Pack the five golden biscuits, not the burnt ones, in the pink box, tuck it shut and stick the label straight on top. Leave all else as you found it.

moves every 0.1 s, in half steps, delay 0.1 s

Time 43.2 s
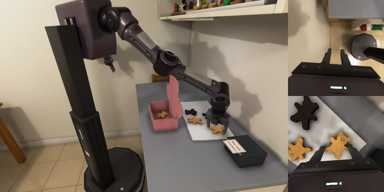C527 R596651420517597517572500430080e520546412 L420611602530596501502500400030e337535563

hold
R497498500500500500497
hold
hold
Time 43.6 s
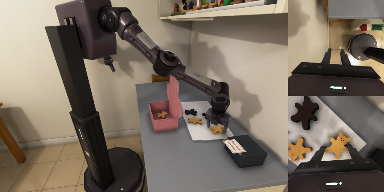C527 R596651420517597517572500430077e520546412 L420611602530596501502500400030e337535563

R497498500500500500497
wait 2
R496476496
R494454489500502500500
R486434469504512501500
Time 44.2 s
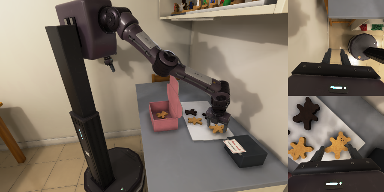C527 R596646419517597517571500430077e518545407 L420611602530596501502500400030e337535563

R472422455507522504500
R462420442507528504500
R453428436508528506500e444484441
R441438435508526506500
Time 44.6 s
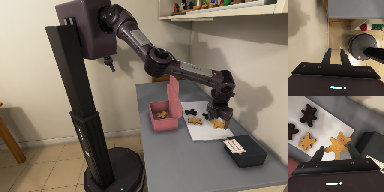C527 R589630407517597519557506418077e507540392 L419611602530596501502500400030e337535563

R431444436506522506500
R418452443506520506500
R407462457507518504500
R395472472504514504500
